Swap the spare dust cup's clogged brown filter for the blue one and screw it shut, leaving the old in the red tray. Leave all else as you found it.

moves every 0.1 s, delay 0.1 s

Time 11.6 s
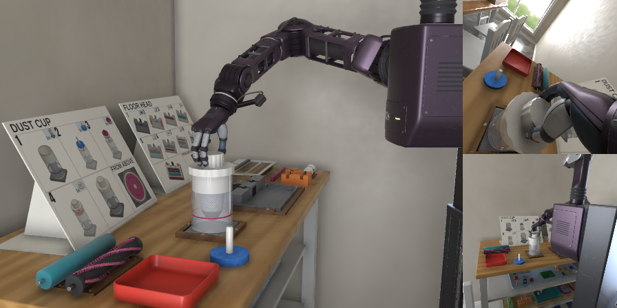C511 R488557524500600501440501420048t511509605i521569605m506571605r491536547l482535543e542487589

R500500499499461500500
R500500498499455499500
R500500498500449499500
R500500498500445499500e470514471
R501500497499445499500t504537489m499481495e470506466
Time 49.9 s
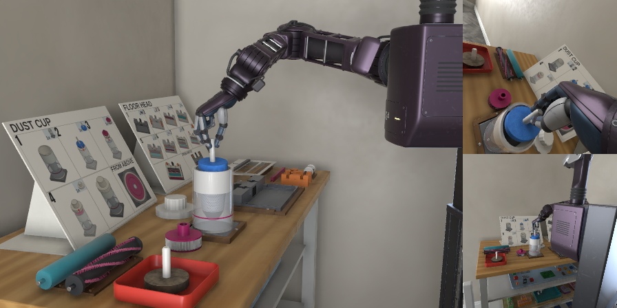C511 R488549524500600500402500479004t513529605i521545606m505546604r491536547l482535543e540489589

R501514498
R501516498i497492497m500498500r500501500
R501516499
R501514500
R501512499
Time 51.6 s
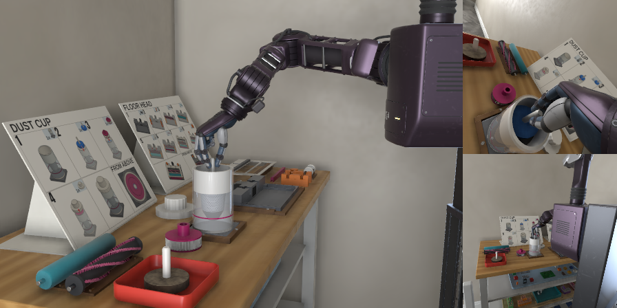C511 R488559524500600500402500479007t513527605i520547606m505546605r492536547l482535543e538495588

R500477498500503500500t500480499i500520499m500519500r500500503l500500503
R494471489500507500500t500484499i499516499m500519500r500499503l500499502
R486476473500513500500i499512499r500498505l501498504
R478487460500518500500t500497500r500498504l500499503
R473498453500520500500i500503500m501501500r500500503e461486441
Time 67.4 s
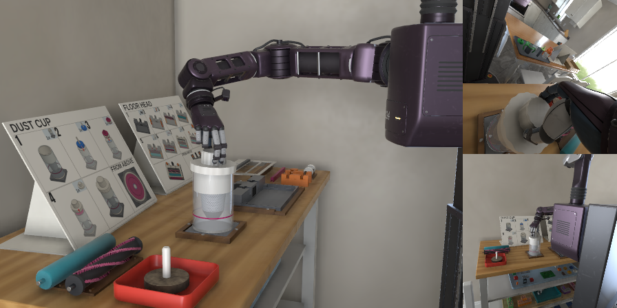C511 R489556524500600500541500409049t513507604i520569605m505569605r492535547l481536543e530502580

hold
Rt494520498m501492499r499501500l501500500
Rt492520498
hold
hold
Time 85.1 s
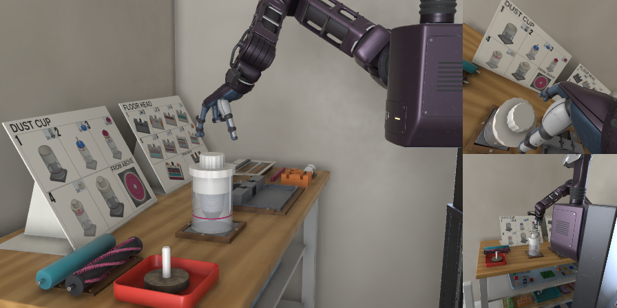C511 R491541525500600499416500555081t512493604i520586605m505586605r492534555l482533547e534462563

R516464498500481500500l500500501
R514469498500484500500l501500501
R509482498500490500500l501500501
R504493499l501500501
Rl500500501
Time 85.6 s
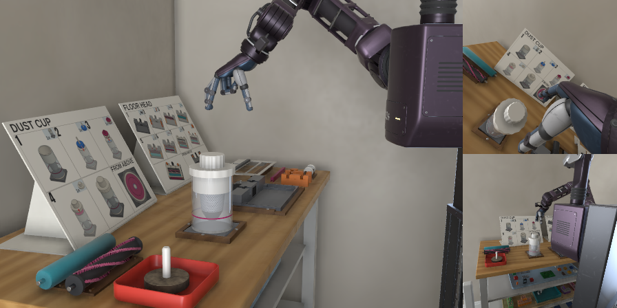C511 R498527525500600499405500531081t513493604i520586605m505586605r492534555l482533549e546458575

hold
hold
hold
hold
hold
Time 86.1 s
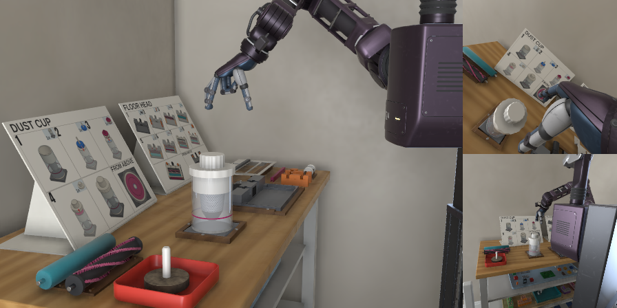C511 R498527525500600499405500532081t513493604i520586605m505586605r492534555l482533550e547458575

hold
hold
hold
hold
hold
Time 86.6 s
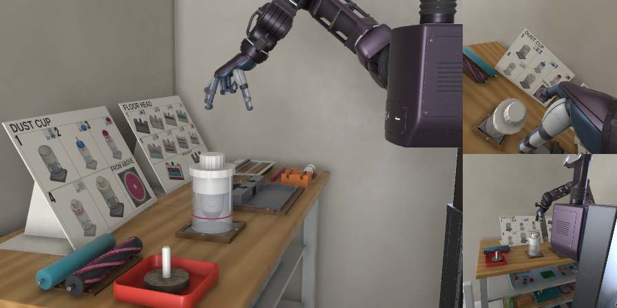C511 R498527525500600499405500532081t513493604i520586605m505586605r492534555l482533550e547458575

done
